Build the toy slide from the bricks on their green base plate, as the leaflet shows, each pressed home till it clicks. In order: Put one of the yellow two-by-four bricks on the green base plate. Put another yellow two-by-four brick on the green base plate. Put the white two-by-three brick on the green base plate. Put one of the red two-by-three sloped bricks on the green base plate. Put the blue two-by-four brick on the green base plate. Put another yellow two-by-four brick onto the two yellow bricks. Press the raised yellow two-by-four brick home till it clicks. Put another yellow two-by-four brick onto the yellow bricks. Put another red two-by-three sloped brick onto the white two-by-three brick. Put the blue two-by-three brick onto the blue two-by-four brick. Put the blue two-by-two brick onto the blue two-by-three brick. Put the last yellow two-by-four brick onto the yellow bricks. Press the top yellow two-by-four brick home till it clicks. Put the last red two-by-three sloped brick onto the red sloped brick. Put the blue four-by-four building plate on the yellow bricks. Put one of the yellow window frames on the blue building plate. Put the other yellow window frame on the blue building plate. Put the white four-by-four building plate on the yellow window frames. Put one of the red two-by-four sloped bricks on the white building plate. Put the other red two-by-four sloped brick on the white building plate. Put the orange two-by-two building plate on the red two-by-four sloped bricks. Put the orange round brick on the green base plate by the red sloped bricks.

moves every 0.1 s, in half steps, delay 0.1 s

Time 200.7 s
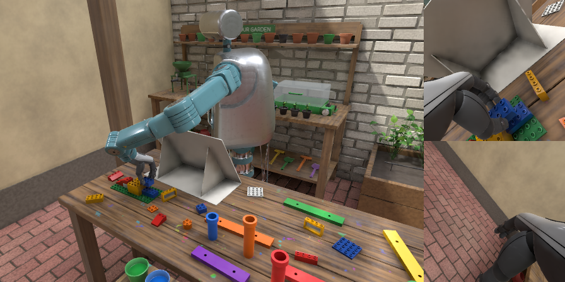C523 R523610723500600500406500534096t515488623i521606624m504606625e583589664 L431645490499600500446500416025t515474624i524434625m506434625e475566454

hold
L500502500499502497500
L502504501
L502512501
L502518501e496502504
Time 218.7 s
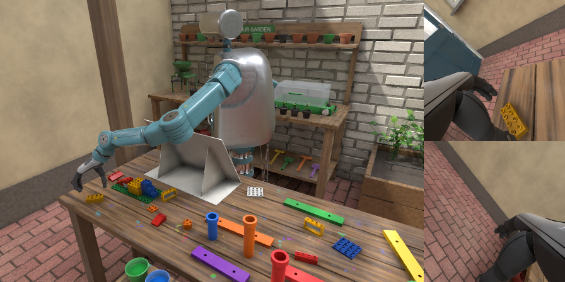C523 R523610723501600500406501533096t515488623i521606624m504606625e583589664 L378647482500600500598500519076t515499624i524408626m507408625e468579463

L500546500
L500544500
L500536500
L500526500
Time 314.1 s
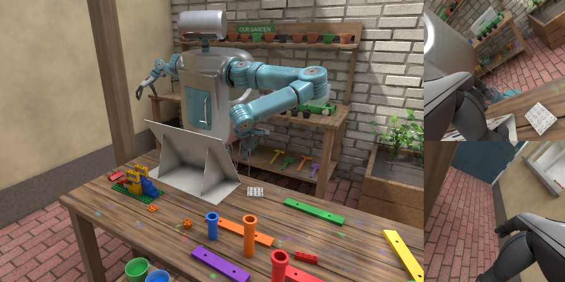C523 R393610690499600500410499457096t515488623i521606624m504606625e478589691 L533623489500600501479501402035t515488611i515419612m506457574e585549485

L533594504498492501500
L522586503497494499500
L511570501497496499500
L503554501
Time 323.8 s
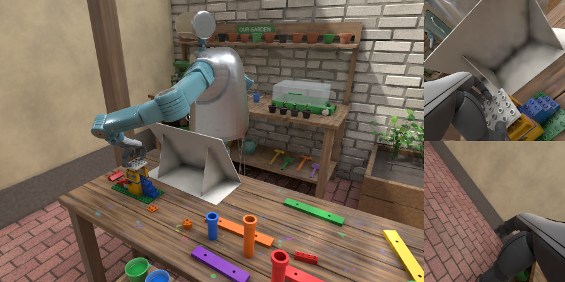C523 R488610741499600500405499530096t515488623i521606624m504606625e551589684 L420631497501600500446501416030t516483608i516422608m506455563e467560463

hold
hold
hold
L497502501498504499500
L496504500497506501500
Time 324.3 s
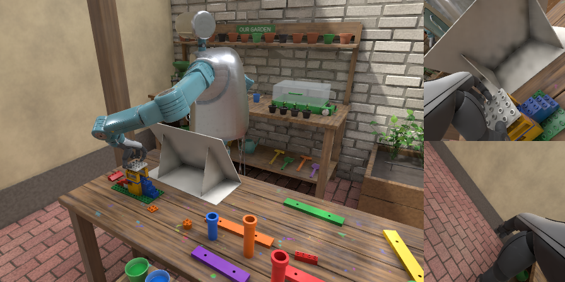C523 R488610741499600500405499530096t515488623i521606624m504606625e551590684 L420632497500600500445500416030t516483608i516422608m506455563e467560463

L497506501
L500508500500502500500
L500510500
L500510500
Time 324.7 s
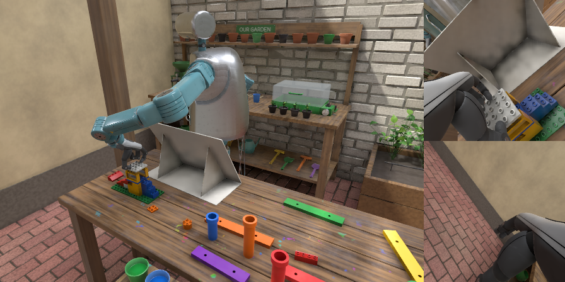C523 R488610741499600500405499530096t515488623i521606624m504606625e551590684 L419634497500600499443499418030t516483608i516422608m506455563e465561463

hold
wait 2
L503502499
L501502498
L499504497
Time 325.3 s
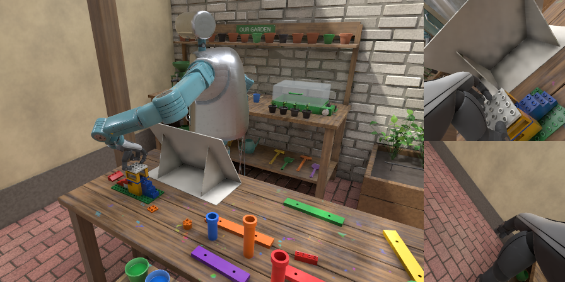C523 R488610741499600500405499530096t515488623i521606624m504606625e551589684 L419635497500600499443499418030t516483608i516422608m506455563e465561464

L498510499496500503500
L499516502493500505500
L498522499493500505500
L498528499
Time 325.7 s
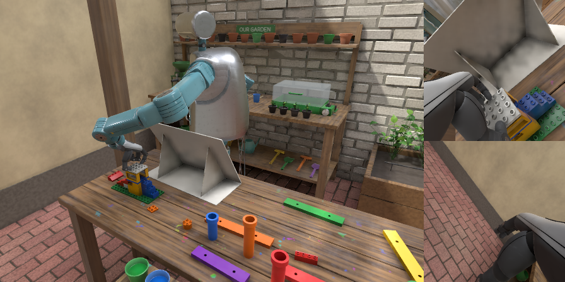C523 R488610741499600500405499530096t515488623i521606624m504606625e551589684 L419635496499600497443497418030t516483607i516422607m506455563e465561463

L498526499497500501500
hold
hold
L499524497496500503500
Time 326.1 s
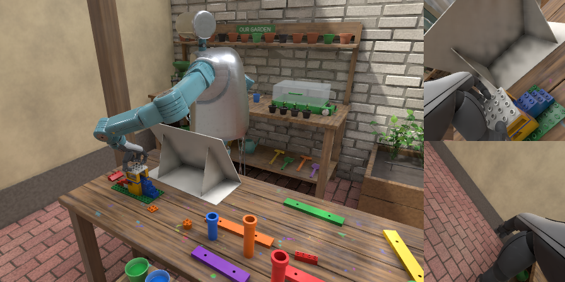C523 R488610741499600500405499530096t515488623i521606624m504606625e551589684 L419636496497600495443494418031t516484607i516422605m506455563e465561463

L499526497
L497526496501500498500
L497526496506500494500
L497526496504500497500
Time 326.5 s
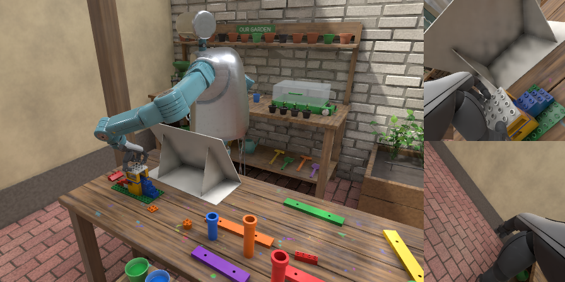C523 R488610741499600500405499530096t515488623i521606624m504606625e551590684 L419636496497600495443494418031t516484607i516422605m506455563e465561463

L498526499496500503500
L498522499
L498518499
L498514499
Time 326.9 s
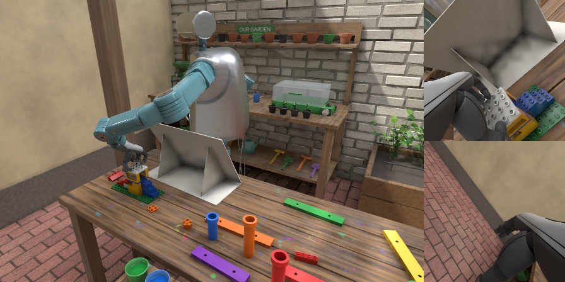C523 R488610741499600500405499530096t515488623i521606624m504606625e551590684 L419636496497600495443494418030t516484607i516421605m506455563e465561463

L498508499
L498504499
L497502498t500494498i501506500
L497502498t500498499i500502500
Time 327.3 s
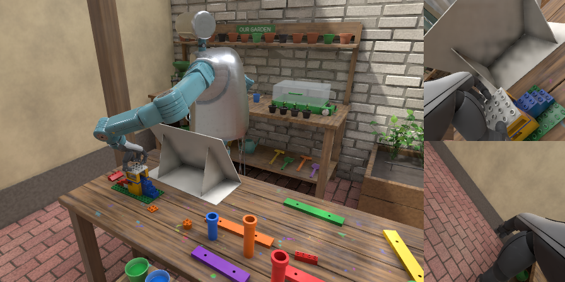C523 R488610741499600500405499530096t515488623i521606624m504606625e551590684 L419636497498600495443495418030t516484608i516422606m506455563e466561463

Lt500501499i500499500
Lt500502500i500499502
Lt500503502i499498504
Lt499503503i499497505
Li499497505
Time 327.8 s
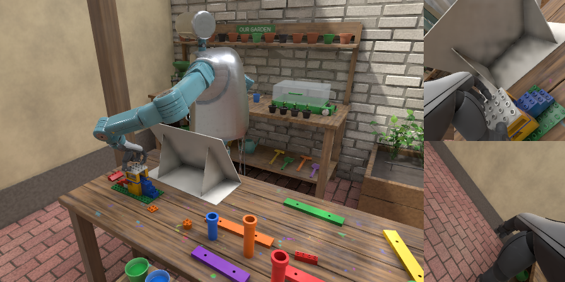C523 R488610741499600500405499530096t515488623i521606624m504606625e551589684 L419636496497600495443494418033t516486608i516422607m506455563e466561463

Li499496504
L498504499i499495504
L499488497i499494504
L500470500
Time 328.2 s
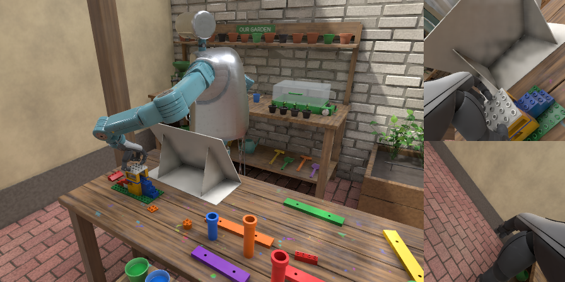C523 R488610741499600500405499530096t515488623i521606624m504606625e551589684 L419635496498600495443495418034t515487610i516421610m506455563e466561463

L500458500t500501501m500500501
L500456500i500502499m500501505
L500470500t500500501m500502507
Lm500501507
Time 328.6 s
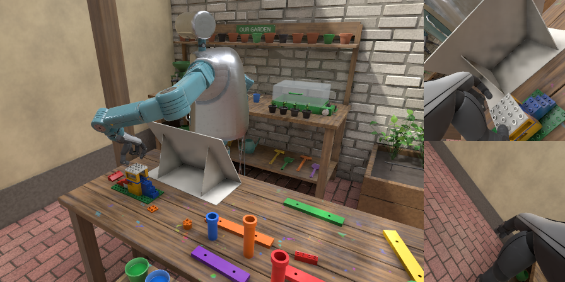C523 R488610741499600500405499530096t515488623i521606624m504606625e551590684 L419627496497600494443494418036t515488611i515417612m506456566e468559463

Li500501500m500500506
Lm500499504
hold
Lm500500501
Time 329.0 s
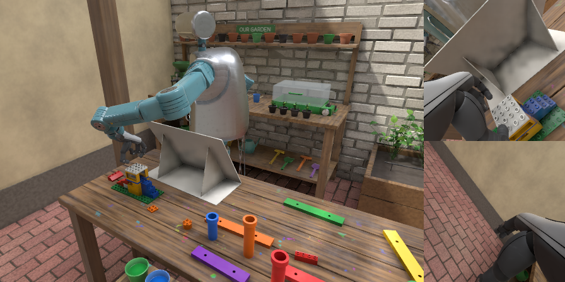C523 R488610741499600500405499530096t515488623i521606624m504606625e551589684 L419626496497600494443494418035t515488611i515419612m506456573e468558462

Lm500500501
Lt500502503i500497505m500500505
Lt501508509i502489511m499496522
Lt500516512i503481512m499474543
Lt501520508i505481506m500448544
Lt500516503i506492502m501448527
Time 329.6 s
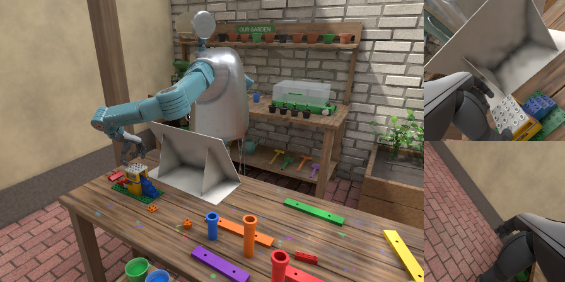C523 R488610741499600500405499530096t515488623i521606624m504606625e551589684 L419626496497600495443494418053t516496620i517406623m505452599e468558462

Lt501508500i506496500m501466507
Lt499503499m501482500
hold
hold
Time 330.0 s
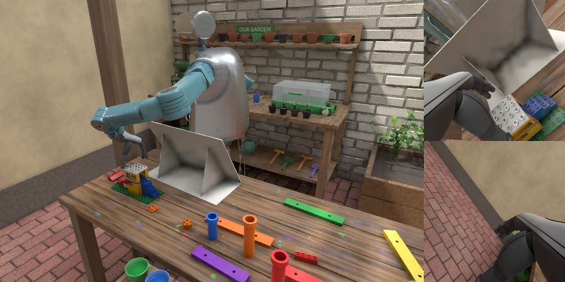C523 R488610741499600500405499530096t515488623i521606624m504606625e551589684 L419626496497600495443494418096t516511623i524394624m506399625e468558462

hold
hold
R502500501 L488480509501500498500t500491502i500503501m500503500
L474462522t500489502i500508501m500508500
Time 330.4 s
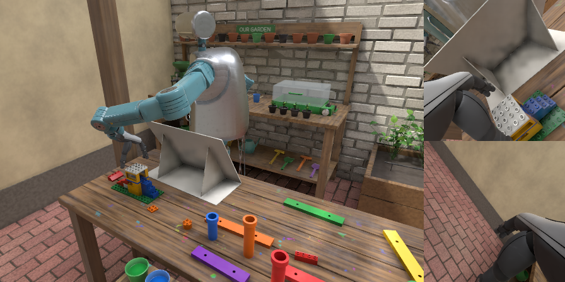C523 R488610741499600500405499530096t515488623i521606624m504606625e551589684 L419626496497600495443494418096t515512623i524394624m506394625e468558462

R502500501498500499500 L450468543503500499500t500490501i500511501m500512500e453504515
L432486560t500494500i500505500m500510500e427514528
L420502570503498499500t500497500i500503500m500505500
L421514571t500497500i500501500m500501500
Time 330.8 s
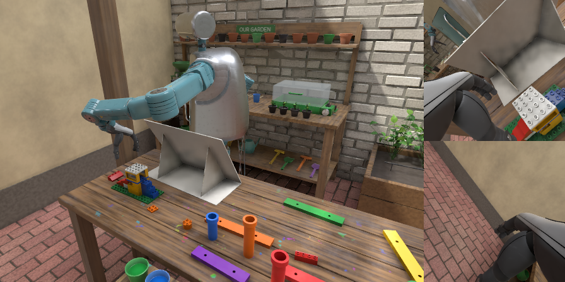C523 R488610741500600500405500530096t515488623i521606624m504606625e551589684 L407620506498600496443496418080t515500624i524404626m506406625e458560466

L422528569503498499500t500492501i500504500m500503500
L426540566503498499500t499500500i500502500m500501500
L435560558t500502500
L447574546503500499500
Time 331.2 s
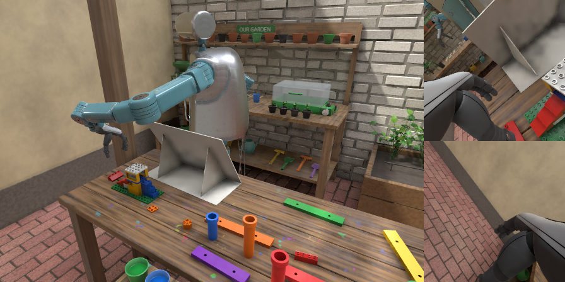C523 R488610741500600500405500530096t515488623i521606624m504606625e551589684 L391627520500600498445498417074t515496625i524407626m506408625e441567477

L465580531
L480576519502498501500
L492562507e489522524
L497546501
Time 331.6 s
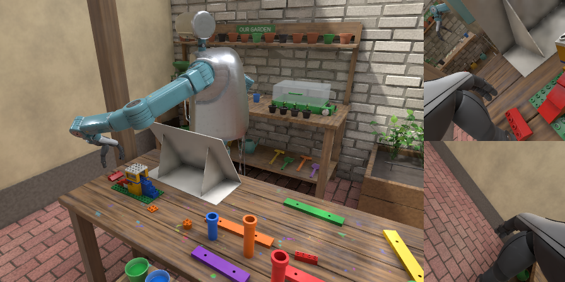C523 R488610741500600500405500530096t515488623i521606624m504606625e551589684 L385643526501600500445500416076t515499625i524407626m506408625e432575488

L498526499
L500514500
L500504500
hold
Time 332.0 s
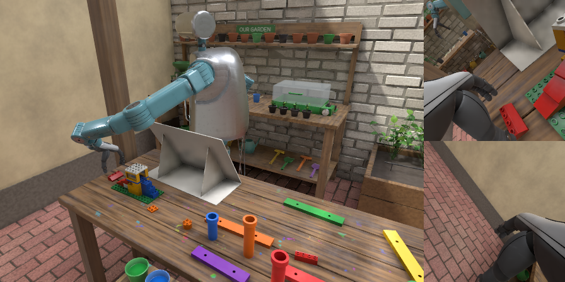C523 R488610741500600500405500530096t515488623i521606624m504606625e551589684 L384648526500600500445500416076t515499625i524407626m506408625e431577490

hold
L500518500
L500534500
L500544500
L498540499502500501500
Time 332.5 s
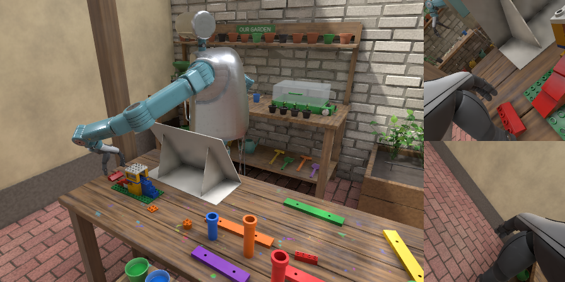C523 R488610741500600500405500530096t515488623i521606624m504606625e551589684 L385652526500600500445500416076t515499625i524407626m506408625e431579492

L500534500
L500524500
L500514500
hold
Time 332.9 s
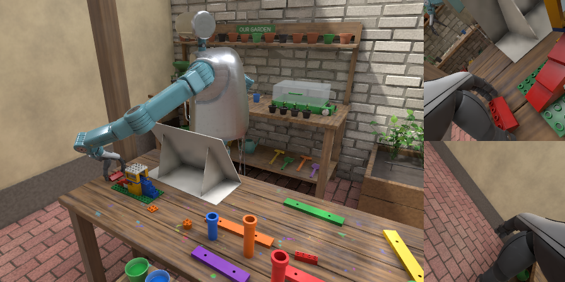C523 R488610741500600500405500530096t515488623i521606624m504606625e551589684 L384659526500600501445500416076t515499625i524407626m506408625e430583495

hold
Lt500498500i500502500m500503500
Lt500496500i500504500m500505500
Lt500496500m500505500
Lt500496500i500504500m500505500
